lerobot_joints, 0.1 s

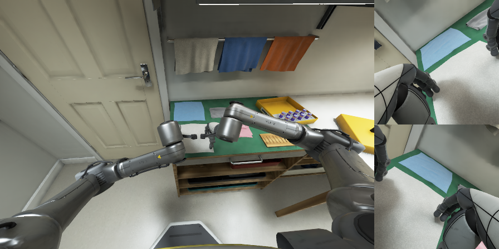R joints 46 53 -48 125 -145 87 -107, 535 -147 34, 3 6 -100, 100 -4 3, 74, tips 11 6 134, 24 96 136, 7 96 135, -12 96 131. L joints 39 22 -59 124 9 -107 76, 536 16 35, 3 -3 -100, -100 -3 -3, 72, tips 11 -7 134, 25 -95 135, 7 -95 135, -11 -96 131. Torso joints 663. Base. Head -4 45. Camera 136 -6 564, 70 -4 -71, -6 -100 0
{"right_j1.pos": 45.9, "right_j2.pos": 52.8, "right_j3.pos": -48.3, "right_j4.pos": 124.7, "right_j5.pos": -144.7, "right_j6.pos": 86.6, "right_j7.pos": -107.5, "right_grip.pos": 71, "right_thumb_x.pos": 11.3, "right_thumb_y.pos": 6.0, "right_thumb_z.pos": 134.0, "right_index_x.pos": 24.5, "right_index_y.pos": 95.7, "right_index_z.pos": 135.6, "right_middle_x.pos": 6.8, "right_middle_y.pos": 95.8, "right_middle_z.pos": 135.1, "right_ring_x.pos": -11.7, "right_ring_y.pos": 95.8, "right_ring_z.pos": 131.3, "left_j1.pos": 39.0, "left_j2.pos": 21.8, "left_j3.pos": -58.9, "left_j4.pos": 123.9, "left_j5.pos": 8.6, "left_j6.pos": -107.4, "left_j7.pos": 76.1, "left_grip.pos": 70, "left_thumb_x.pos": 11.4, "left_thumb_y.pos": -6.8, "left_thumb_z.pos": 134.0, "left_index_x.pos": 25.0, "left_index_y.pos": -95.1, "left_index_z.pos": 135.3, "left_middle_x.pos": 6.8, "left_middle_y.pos": -95.5, "left_middle_z.pos": 135.2, "left_ring_x.pos": -11.1, "left_ring_y.pos": -96.0, "left_ring_z.pos": 131.4, "t1.pos": 663.3, "forward.pos": 0.0, "left.pos": 0.0, "turn_left.pos": 0.0, "pan.pos": -3.7, "tilt.pos": 45.4}

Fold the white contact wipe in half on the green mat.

{"right_j1.pos": 45.0, "right_j2.pos": 52.8, "right_j3.pos": -49.0, "right_j4.pos": 124.6, "right_j5.pos": -145.9, "right_j6.pos": 85.8, "right_j7.pos": -107.2, "right_grip.pos": 71, "right_thumb_x.pos": 11.7, "right_thumb_y.pos": 5.8, "right_thumb_z.pos": 134.3, "right_index_x.pos": 24.5, "right_index_y.pos": 95.9, "right_index_z.pos": 135.6, "right_middle_x.pos": 6.7, "right_middle_y.pos": 95.9, "right_middle_z.pos": 135.1, "right_ring_x.pos": -11.6, "right_ring_y.pos": 95.9, "right_ring_z.pos": 131.3, "left_j1.pos": 38.2, "left_j2.pos": 21.7, "left_j3.pos": -59.8, "left_j4.pos": 123.2, "left_j5.pos": 7.5, "left_j6.pos": -106.2, "left_j7.pos": 76.4, "left_grip.pos": 70, "left_thumb_x.pos": 11.5, "left_thumb_y.pos": -6.5, "left_thumb_z.pos": 134.0, "left_index_x.pos": 24.9, "left_index_y.pos": -95.3, "left_index_z.pos": 135.3, "left_middle_x.pos": 6.8, "left_middle_y.pos": -95.3, "left_middle_z.pos": 135.2, "left_ring_x.pos": -11.3, "left_ring_y.pos": -95.9, "left_ring_z.pos": 131.4, "t1.pos": 663.3, "forward.pos": 0.0, "left.pos": 0.3, "turn_left.pos": 0.0, "pan.pos": -3.6, "tilt.pos": 45.4}
